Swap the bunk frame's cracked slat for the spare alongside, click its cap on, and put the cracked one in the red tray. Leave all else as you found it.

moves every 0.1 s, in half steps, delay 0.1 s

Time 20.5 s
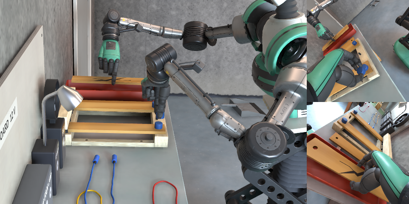C523 R473650657500600501506501400029t515517624i514576625m506545562r489543556l478542551e547616696 L512638563500600499506499400014t515467624i524437625m507439625r490457556l478458551e570627496

hold
hold
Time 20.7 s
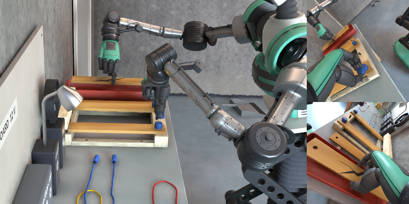C523 R473650657500600501506501400029t515517624i514576625m506545562r489543556l478542551e547616696 L512638563500600499506499400014t515467624i524437625m507439625r490457556l478458551e570627496

hold
R504516497
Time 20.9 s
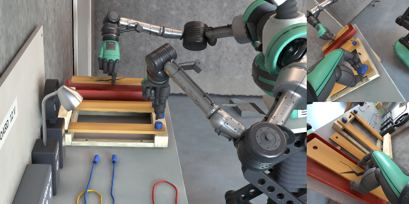C523 R473650657500600501506501400029t515517624i514576625m506545562r489543556l478542551e547616696 L512638563500600499506499400014t515467624i524437625m507439625r490457556l478458551e570627496

R506532499500498498500
R504542499 Lt503480493m499509496
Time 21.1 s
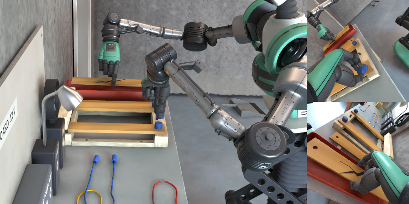C523 R473652657500600501506501400029t515517624i514576625m506545562r489543556l478542551e547616696 L512638563500600499506499400014t515467624i524437625m507439625r490457556l478458551e570627496

R500542500
R500536500
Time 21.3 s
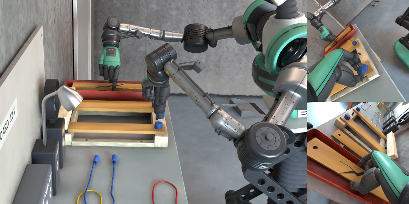C523 R473657657501600501507501400029t515517624i514576625m506545562r489543556l478542551e548618696 L512638563500600499506499400014t515467624i524437625m506439625r490457556l478458551e570627496

R502524500
R502512500
